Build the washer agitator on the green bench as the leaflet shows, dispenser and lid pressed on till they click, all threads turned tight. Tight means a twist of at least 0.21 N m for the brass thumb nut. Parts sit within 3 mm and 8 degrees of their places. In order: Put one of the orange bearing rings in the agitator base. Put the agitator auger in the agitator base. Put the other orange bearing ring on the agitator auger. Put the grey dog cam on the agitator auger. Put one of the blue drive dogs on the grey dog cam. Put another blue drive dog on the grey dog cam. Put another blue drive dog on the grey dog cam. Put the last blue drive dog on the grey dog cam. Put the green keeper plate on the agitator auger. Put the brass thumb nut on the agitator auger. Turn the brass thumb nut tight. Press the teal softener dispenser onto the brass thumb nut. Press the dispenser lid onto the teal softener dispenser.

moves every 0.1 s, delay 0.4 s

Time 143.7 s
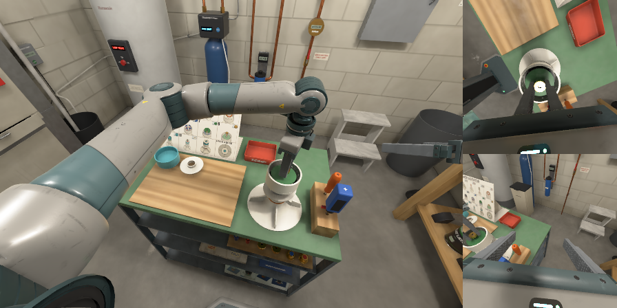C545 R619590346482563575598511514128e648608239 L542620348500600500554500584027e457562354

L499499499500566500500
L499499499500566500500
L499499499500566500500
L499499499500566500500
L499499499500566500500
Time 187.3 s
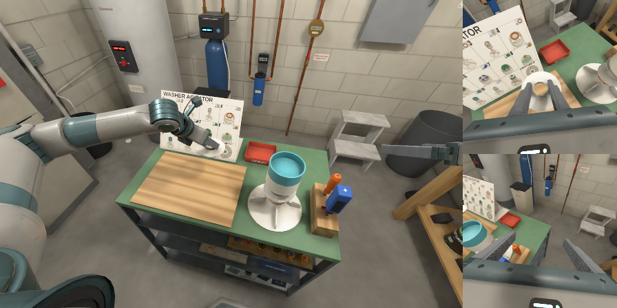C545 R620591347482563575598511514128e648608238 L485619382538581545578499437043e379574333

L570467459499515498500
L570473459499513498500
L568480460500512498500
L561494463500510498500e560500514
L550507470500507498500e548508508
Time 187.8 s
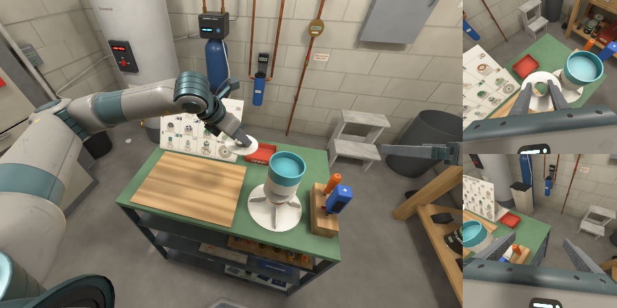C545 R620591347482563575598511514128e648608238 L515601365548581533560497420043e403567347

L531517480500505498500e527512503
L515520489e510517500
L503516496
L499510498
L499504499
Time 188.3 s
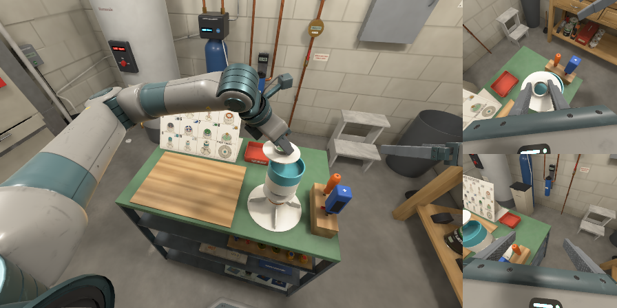C545 R620592347482563575598511514128e647609238 L542598350554580525547496412043e427567354

hold
hold
hold
hold
hold
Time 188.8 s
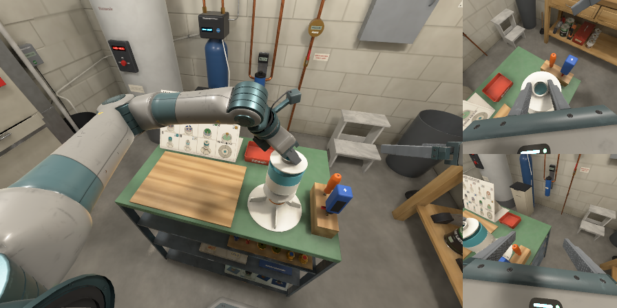C545 R620591346482563575598511514128e648608238 L544603349555580524545495411043e428570353

hold
L498499499
L497499499
hold
hold
hold
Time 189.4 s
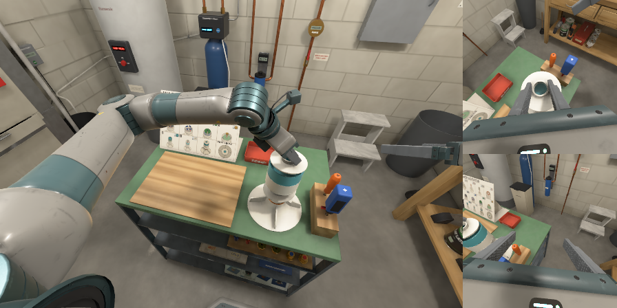C545 R620591347482563575598511514128e648608238 L544603349555580524545495411043e428570353

hold
L499501499
L499503498
L499504498
L499504499
L500502501
L500501503501500499500
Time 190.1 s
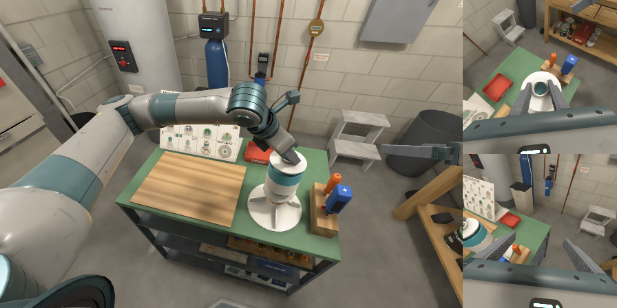C545 R620591347482563575598511514128e648608238 L544603349555580524546495411043e427571353

L500501502503500498500
L499501500505500498500
L498501498505500498500
L498501498505500498500
L498503498
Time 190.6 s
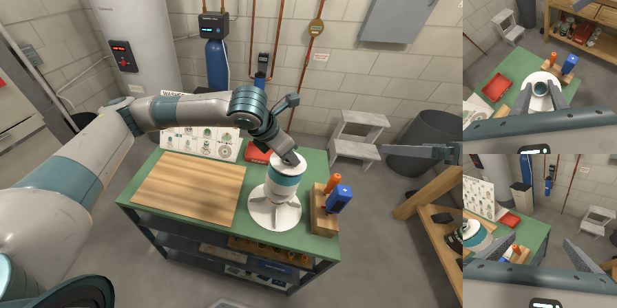C545 R620591347482563575598511514128e648608238 L544605350556579524545495411043e427572353

L498503498502500499500
hold
hold
hold
L499502499
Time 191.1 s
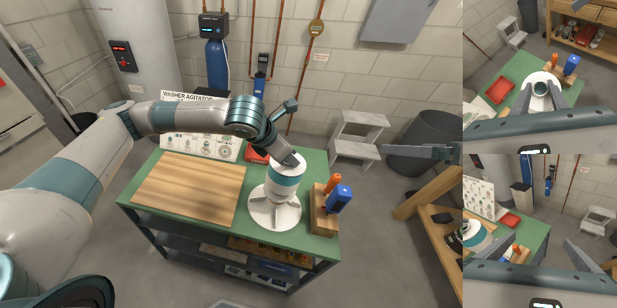C545 R620591347482563575598511514128e648608238 L544606349558576529545500411043e426575352

L499504499
L499508499
L498512499
L498514499
L498515499
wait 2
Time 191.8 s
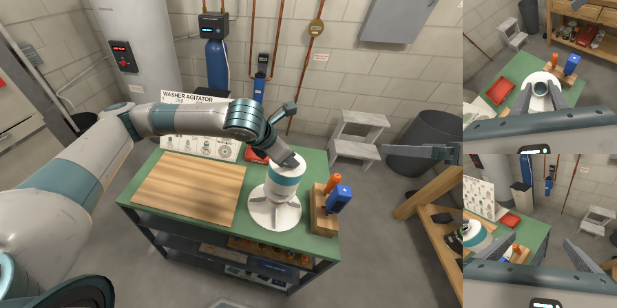C545 R620591347482563575598511514128e648608239 L545606350558575530545501411043e426576352

hold
L499512499
L499510499
L499506499
L498502499
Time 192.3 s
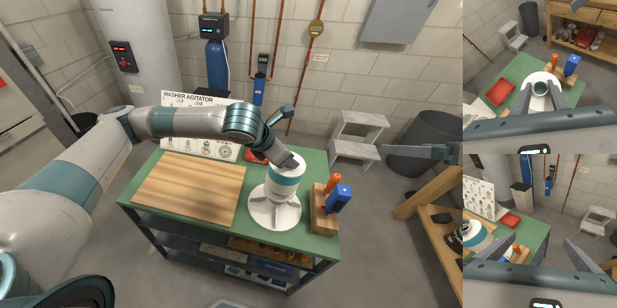C545 R620591347482563575598511514128e648609239 L545607350560574531545501411043e425577352

L498500499
L499498499
hold
hold
L498497499
hold
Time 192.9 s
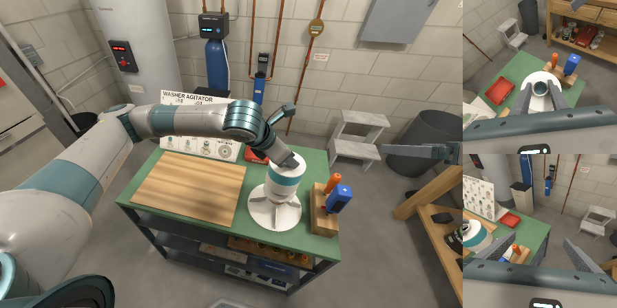C545 R620591347482563575598511514128e648608238 L544607349558575530545500411043e426576352

hold
L498498499
L498500499500500500522
hold
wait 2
L499499499
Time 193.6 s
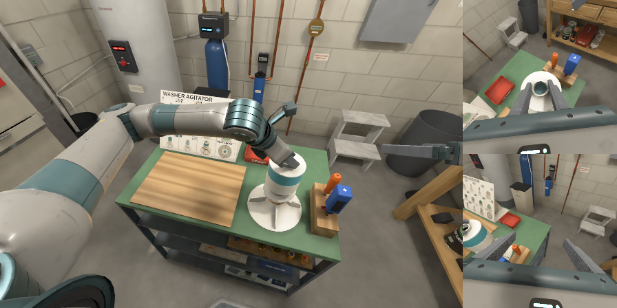C545 R620591346482563575598511514128e648608238 L544607349558576530545500411043e426576352

L497495498
L494488496
L488478494e493483502
L484469491e490476503
L480462490
L479458489
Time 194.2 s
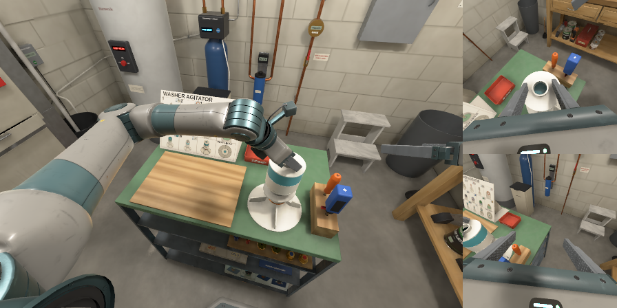C545 R620591347482563575598511514128e648608238 L544606349558576530545500411065e426575352

L479457489
L479457489
L479459489
L480461489
L484469491e489476499
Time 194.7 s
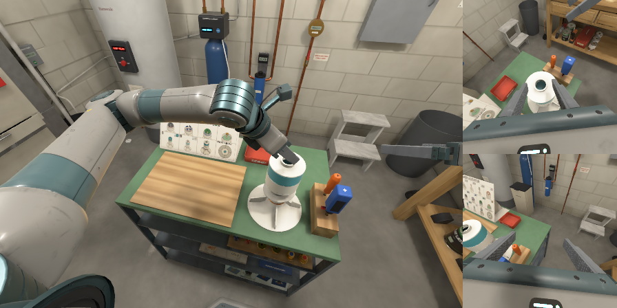C545 R620591347482563575598511515128e648608238 L537592346558576530545500411065e421563353

L488477494
L493487496
hold
hold
hold
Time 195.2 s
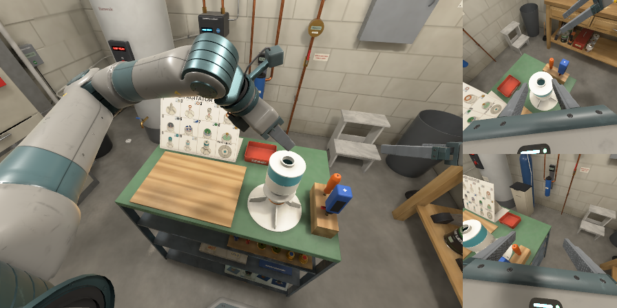C545 R620591347482563575598511515128e648608238 L529576342558576530545500411065e417552353

hold
hold
hold
hold
hold
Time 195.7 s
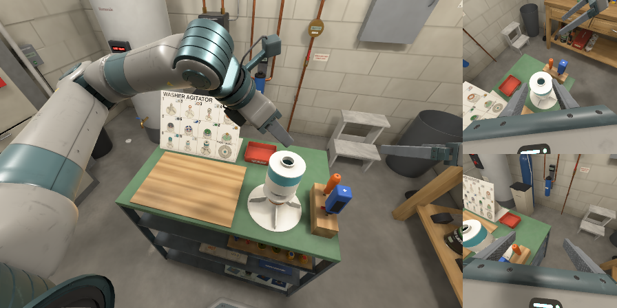C545 R620591347482563575598511514128e648609238 L528574341558576530545500411065e416551353

hold
hold
hold
hold
hold
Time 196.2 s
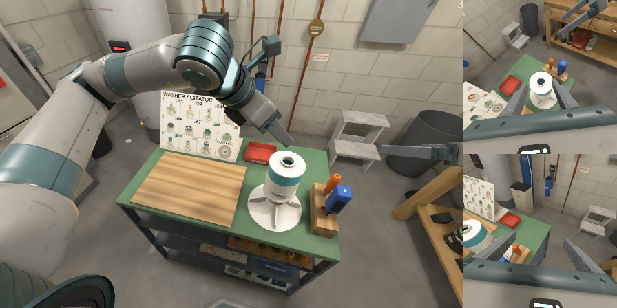C545 R620591347482563575598511514128e648609238 L528574341558576530545500411065e416551353

done
